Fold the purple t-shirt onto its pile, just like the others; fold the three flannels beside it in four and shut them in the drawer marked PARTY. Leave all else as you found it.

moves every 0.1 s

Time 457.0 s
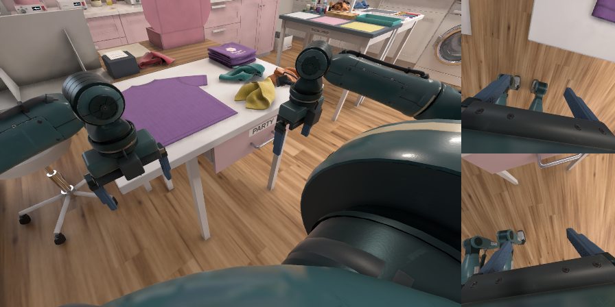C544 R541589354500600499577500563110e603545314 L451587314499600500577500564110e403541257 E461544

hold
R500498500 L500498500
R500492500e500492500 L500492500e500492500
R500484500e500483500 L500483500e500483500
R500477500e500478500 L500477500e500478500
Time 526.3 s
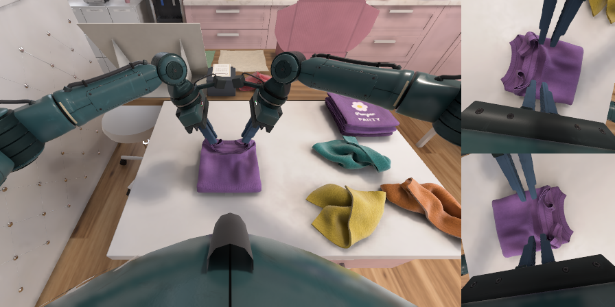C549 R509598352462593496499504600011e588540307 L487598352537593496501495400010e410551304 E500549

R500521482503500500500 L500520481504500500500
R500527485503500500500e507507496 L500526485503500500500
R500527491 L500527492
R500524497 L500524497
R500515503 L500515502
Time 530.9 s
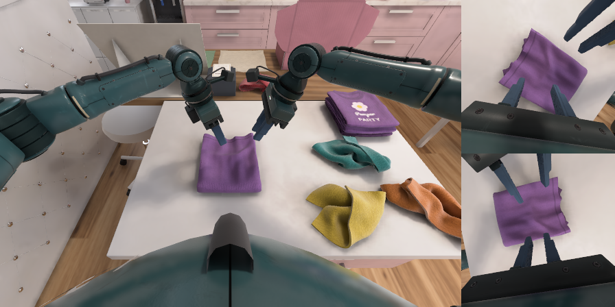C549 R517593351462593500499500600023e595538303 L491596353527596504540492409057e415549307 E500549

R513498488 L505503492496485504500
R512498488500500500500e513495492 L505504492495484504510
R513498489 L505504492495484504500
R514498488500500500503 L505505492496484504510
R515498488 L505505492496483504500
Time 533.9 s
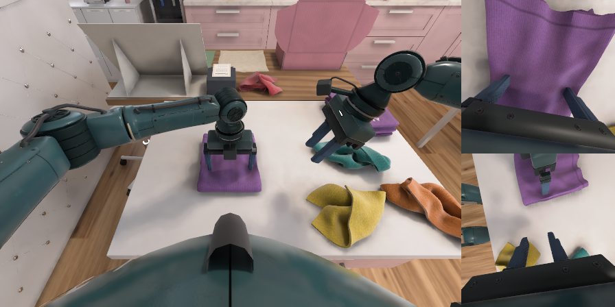C549 R548588331462593500499500600039e622535278 L498615342500600500600500501108e431556310 E500549

hold
L499503499500505500500e499496501
L499502498500510500500e499496501
L500503498500512500500
L500503497499512500500
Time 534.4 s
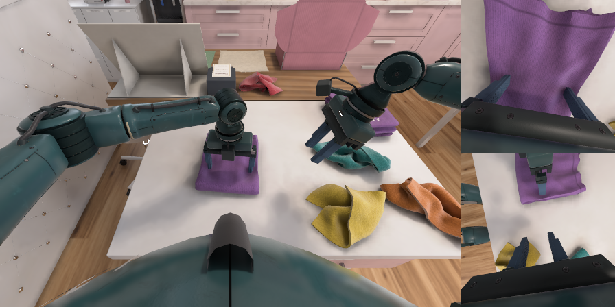C549 R548588331462593500499500600039e622535278 L498616341500600501599500487108e430554310 E500549

L499503497499512500500
L499503497500512500500
L500503498500512500500
L500503498500512500500
L500503497500512500500
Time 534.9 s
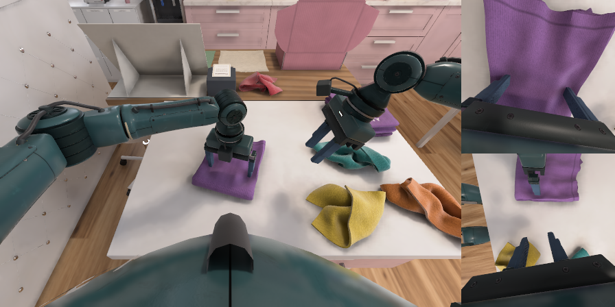C549 R548588331462593500499500600039e622535278 L498616340500600501594500467108e430554310 E500549

L499502497499512500500
hold
L500503499500503500500
hold
hold
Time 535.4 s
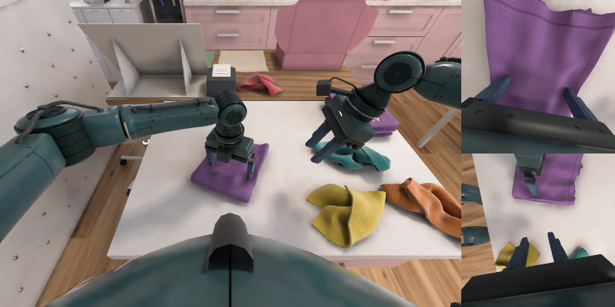C549 R548588331462593500499500600039e622535278 L498616339500600501591500459108e429554310 E500549

hold
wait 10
L499503499499507500500
L499503497499513500500
L500502497500515500500
L500503497500516500500
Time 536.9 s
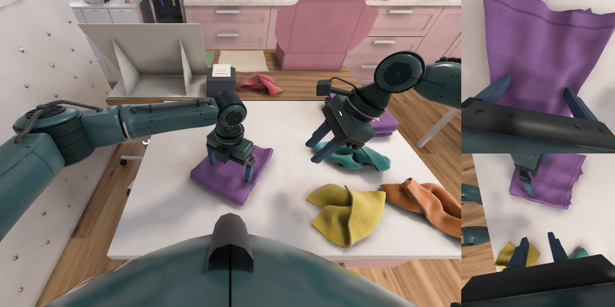C549 R548588331462593500499500600039e622535278 L498616339500600500584500446108e429554310 E500549

L500503497500516500500
L500502496500516500500
L499503496499516500500e499496501
L499503497499516500500
L500502497500516500500
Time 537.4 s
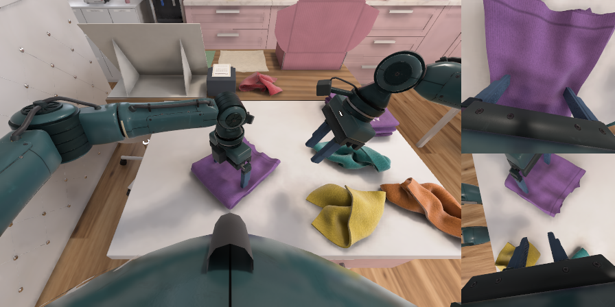C549 R548588331462593499499500600039e622535278 L498615337500600500563500422108e429552310 E500549

L500503497500516500500
L499503497500515500500
L499503496499516500500
L499503496499516501500
L499503497500516501500
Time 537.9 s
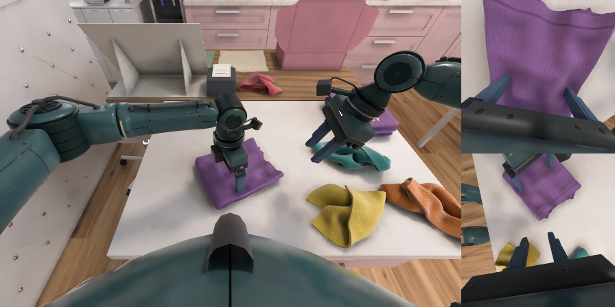C549 R548588331462593500499500600039e622535278 L498616336500600500542500409108e428552310 E500549

L500503497500516500500
L500502496500516500500
L499502496499516500500
L499503497499516500500
L499503497500515500500
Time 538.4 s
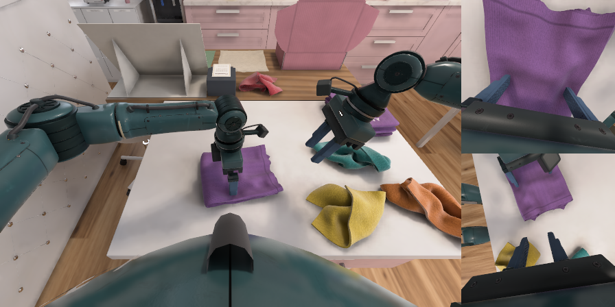C549 R548588331462593500499500600039e622535278 L498616334500600500512500401108e428551310 E500549

L500502496500516500500
L500503496500516500500e500496501
L500503497500516500500
L499502497500516500500
L499503497499515500500
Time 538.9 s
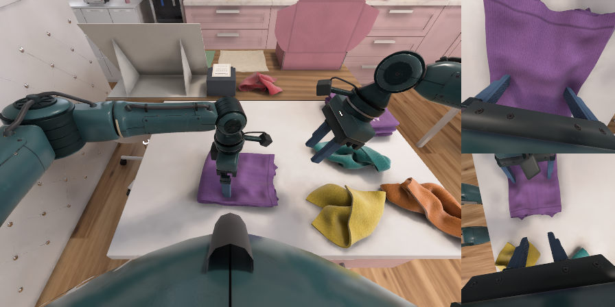C549 R548588331462593499499500600039e622535278 L498615333501600500483501401108e427550311 E500549

L499503496499515501500
L500503496500516501500
L500503496500516500500
L499502496500516500500
L499503497500516500500
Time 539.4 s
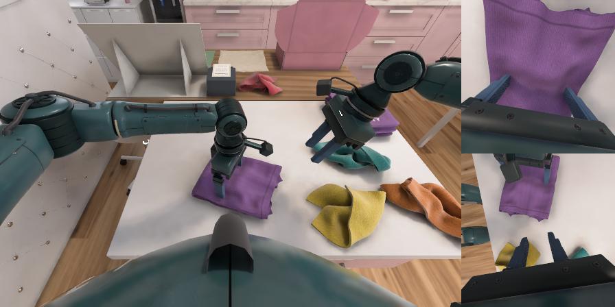C549 R548588331462593500499500600039e622535278 L498615331500600500457500410108e427549311 E500549

L499503497500516500500
L499503497500516500500
L499503497500516500500
L499502497500516500500
L499503497500516501500
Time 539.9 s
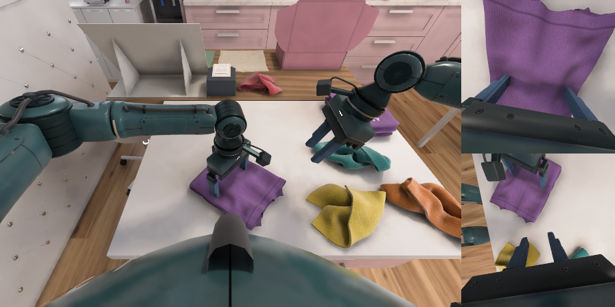C549 R548588331462593500499500600039e622535278 L498615330500600500433501426108e427549311 E500549

L499503497500516500500
L500502497500516500500e501496501
L499503497500515500500
L499503496500516500500
L499502496499516500500
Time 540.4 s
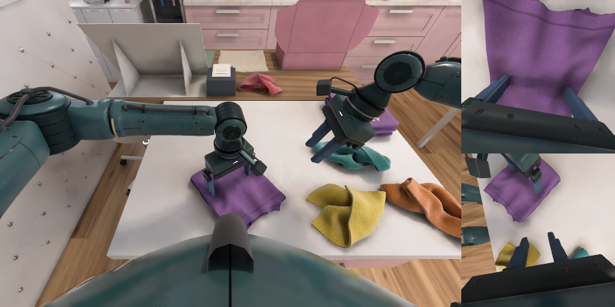C549 R548588331462593500499500600039e622535278 L498615328500600500415500448108e426547311 E500549

L499503497499516500500
L499503497500516500500
L499502497500515500500
L499503498500515500500
L499503498500516500500
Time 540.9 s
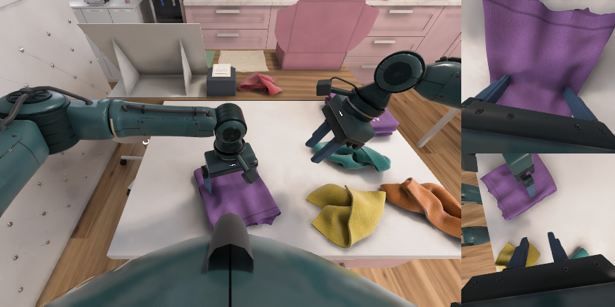C549 R548588331462593500499500600039e622535278 L498616327500600500404500470108e426547311 E500549

L499502497500516500500
L499503497500516500500
L500503497500516500500
L500502497500515500500
L499503498500509500500
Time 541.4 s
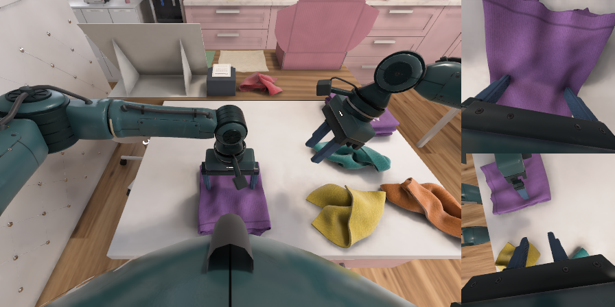C549 R548588331462593500499500600039e622535278 L499615325500600500400500500108e426547311 E500549

L499503500
L499503500500501500500
hold
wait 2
R498501501500500500503 L498491501500499500497e499492501
R495501503500500500506 L496481501500497500492e495486501
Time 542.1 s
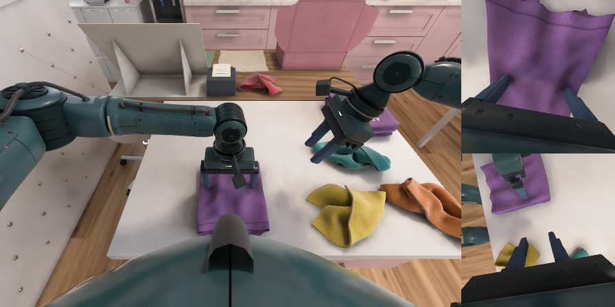C549 R547589331462593500499500600045e622535278 L498613325500600500400500500103e426545311 E500549

R494500503 L495478502500496500500
R493500503 L496480502500495500496
R493500504500500499500 L496486502499492499500
R493501504 L495492503499489498495
R493501505499500498500 L494495504499487498500
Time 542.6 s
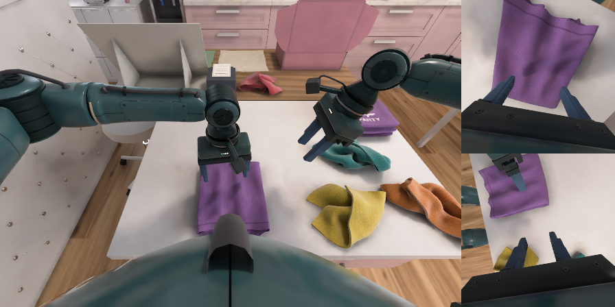C549 R544589333464593499499501600045e620535282 L495605326502600499401502484090e422541311 E500549

R492501505 L494496504499486498495
R492502505499499498500 L493496504499486498500
R492502505 L492496504499485498495
R492503506499500498500 L492496506499484498500
R492504506498500498500 L492497506499484498494
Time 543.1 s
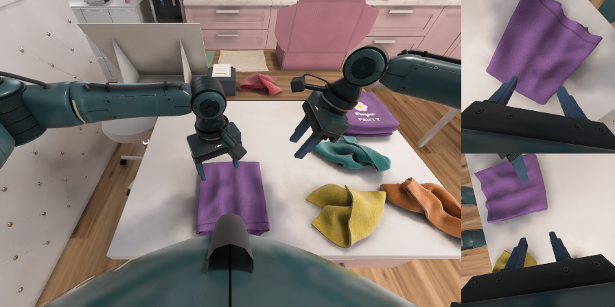C549 R540590336467594497498503600045e615535288 L492603329506600499409505460080e417541309 E500549

R492504506 L492498507498484498500
R491504506499500498500 L493498507498483498494
R490505506499500498500 L494498507499482498500
R490506506499500498500 L494498507499482498494e492497497
R490507505499500498500 L495499507499483497500
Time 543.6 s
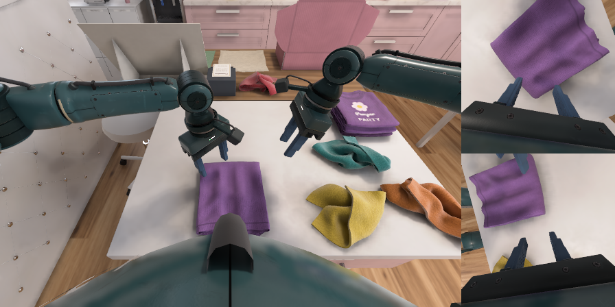C549 R534593339470595494498505600045e609536294 L488602333511599499429507430062e412541307 E500549

R489506504499500498500 L496499507499483498496
R488507504498500498500 L498500507498483498500
R488507504498500498500e486499511 L499500507496483498497
R486509503499500498500e487499510 L500502507495484499500
R485509503499500498500 L500503507495485500497
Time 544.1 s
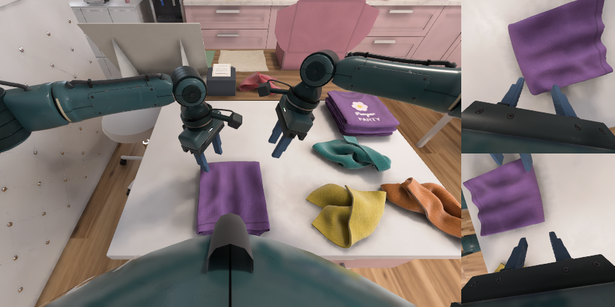C549 R527596341474596492499508600045e602535300 L487601337515599497455504411052e411542307 E500549

R486511503498500498500 L500504506494485499500
R486511503 L500505506494485499500e504502501
R485513502499500499500 L500507506494486500500e504501501
R485513502498500499500 L500507506495487500496
R485513502498500498500 L500508506495488499500
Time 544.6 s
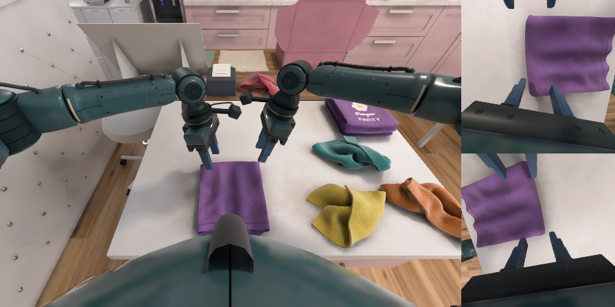C549 R520603342477597489499511599045e593538305 L486605340517598491478495403048e413544307 E500549

R486512502 L500507506496489499500
R487511501499500499500 L500506505496490500500
R489511501499500499500 L500506504496490500497
R489510501 L500506504497491500500
R490508501 L500505504497493499500
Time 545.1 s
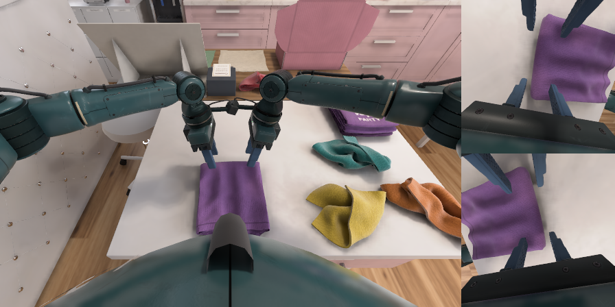C549 R512609343479597487499514599045e585542308 L487609342520597487498487401045e414547307 E500549

R495505500500500500500 L500503502498496499500
hold
R500500500 L500500500
hold
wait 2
R500504499 L500505499
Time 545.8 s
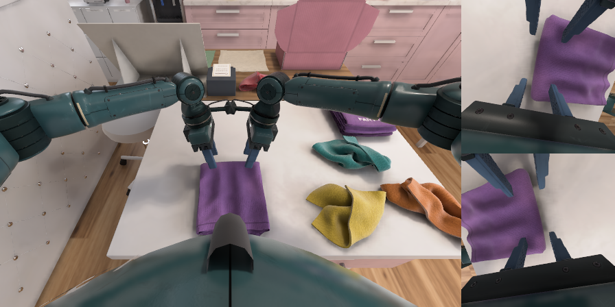C549 R512610343479597487499514599045e584542308 L487609343521597486501486401045e414548307 E500549

R500509498 L500510498
R500512499 L500512498
R500512500 L500511500
R500511500 L500510500
R500509500 L500509500
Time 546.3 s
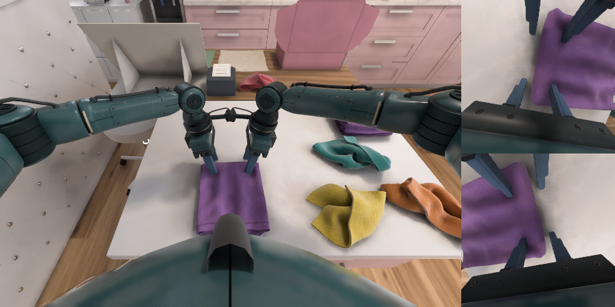C549 R512616343479597486499514599045e584545308 L487615342521597486501486401045e415551307 E500549

R500506500 L500507500
R500505500 L500505500
R500504500 L500504500
R500503500
hold
hold
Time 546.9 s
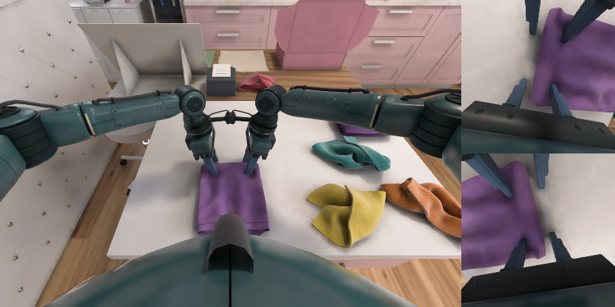C549 R512618343479597486499514599045e583547308 L487617343521597486501486401045e415552307 E500549

R501502499499500499495 L500503499500500500495
R501502498498500499490 L500503497499500500490
R500502497498500500500 L500502497498500500500
R500502498498500500495 L500503498498500501494
R500502497498500500500 L500503497497500501500
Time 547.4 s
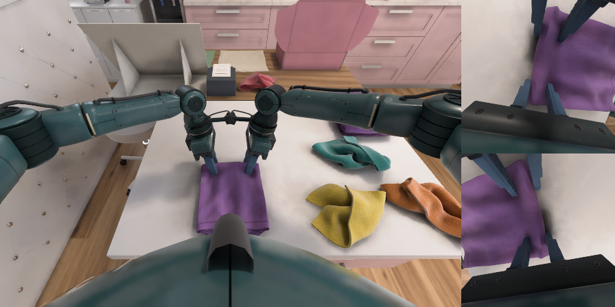C549 R512618341479596483499517598030e583547309 L487616341521596483501483401030e415552307 E500549

R500502498498500500494 L500502497497500500495
R500502497497500500500 L500503497497500500500
R500502497496500500494 L500503497497500500494
R500502497496500500500 L500502496497500500500
R500502497497500500493 L499502496496500500493
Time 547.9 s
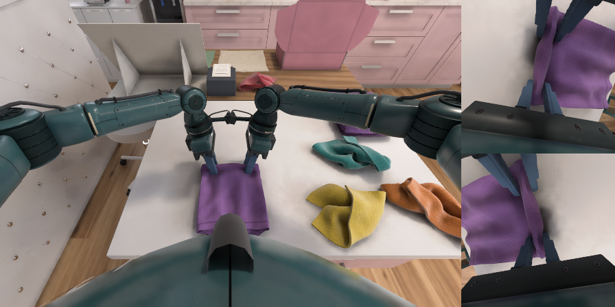C549 R512618340479595478499523597021e582548309 L487616340521595479501478402021e416553307 E500549

R501502496496500500500 L500502496496500500500
R501502496495500499492 L500503497496500500492
R500502497497500499492 L499503497497500500492
R500502498 L499503498499500501495
R500503498 L499503499500500501495
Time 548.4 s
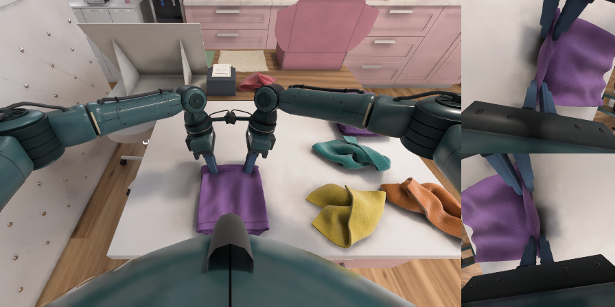C549 R512617339480594473499527596008e581548309 L487616339521594474501473404008e417553307 E500549

hold
hold
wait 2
R501495498500500500500e502494500 L499495498e498494501
R501487498e506490499 L499487498
R500481498501500500500e505489500 L500481497501500500500
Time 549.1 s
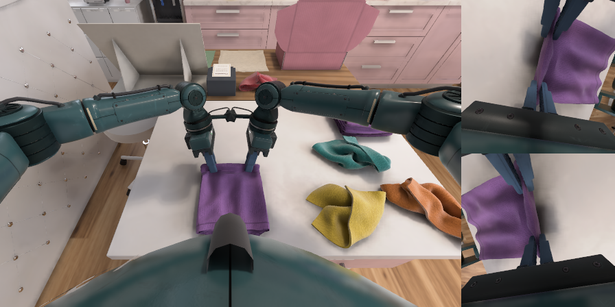C549 R512615338480594473499527596007e582546309 L487614338521594474501473404007e416551307 E500549

R500478497502500500500e506487500 L500478496502500500500
R500475495502500500500 L500475496
R500474494502500500500 L500474495501500500500
R501472493504500500500 L500472493503500500500
R501472490505500500500 L500472490506501500500
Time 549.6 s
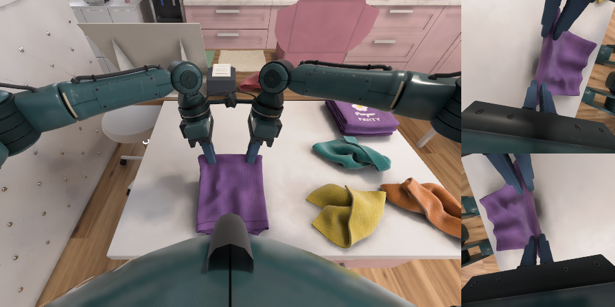C549 R512599335479596479499521598007e586539308 L487599335521596479501479402007e412545307 E500549

R500470486507500500500 L500470486507500500500
R500471483508499500500 L500470483507500500500e488482496
R501470482508500500500 L499470482507500500500e487481495
R501469483508500500500 L500469483508500500500e490480496
R500468485509500500500e509478493 L500468485510500500500
